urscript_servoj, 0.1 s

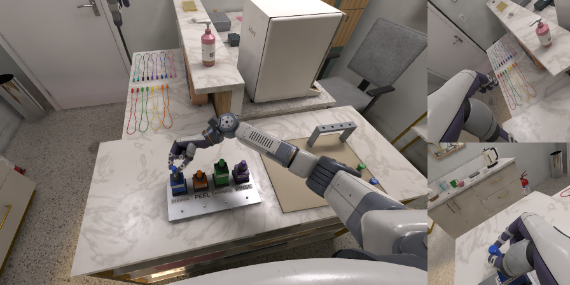R joints 42 26 -56 81 110 -60 -4, 469 41 162, -67 56 -49, 64 76 0, 4, tips 16 33 124, 16 60 125, 7 45 63, -10 43 56, -22 42 51. L joints 106 21 -65 78 66 -102 51, 620 81 560, 0 0 -100, -100 0 0, 96, tips 15 12 123, 21 -106 124, 4 -106 125, -13 -107 122, -28 -104 102. Torso joints 802. Base. Camera 125 -15 688, 62 -13 -77, -20 -98 0
servoj([0.7400, 0.4472, -0.9810, 1.4122, 1.9247, -1.0458, -0.0687]) # right
rq_move(243) # right
set_thumb([0.016, 0.033, 0.124]) # right
set_index([0.016, 0.060, 0.125]) # right
set_middle([0.007, 0.045, 0.063]) # right
set_ring([-0.010, 0.043, 0.056]) # right
set_little([-0.022, 0.042, 0.051]) # right
servoj([1.8458, 0.3581, -1.1283, 1.3645, 1.1598, -1.7814, 0.8848]) # left
rq_move(0) # left
set_thumb([0.015, 0.012, 0.123]) # left
set_index([0.021, -0.106, 0.124]) # left
set_middle([0.004, -0.106, 0.125]) # left
set_ring([-0.013, -0.107, 0.122]) # left
set_little([-0.028, -0.104, 0.102]) # left
set_torso([0.802])
set_base([0.000, 0.000, 0.0000])

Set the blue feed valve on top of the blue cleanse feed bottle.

servoj([0.7374, 0.4450, -0.9807, 1.4059, 1.9250, -1.0475, -0.0755]) # right
rq_move(255) # right
set_thumb([0.017, 0.047, 0.120]) # right
set_index([0.018, 0.045, 0.120]) # right
set_little([-0.021, 0.042, 0.051]) # right
servoj([1.8452, 0.3591, -1.1280, 1.3647, 1.1601, -1.7808, 0.8843]) # left
set_base([0.000, 0.000, 0.0001])
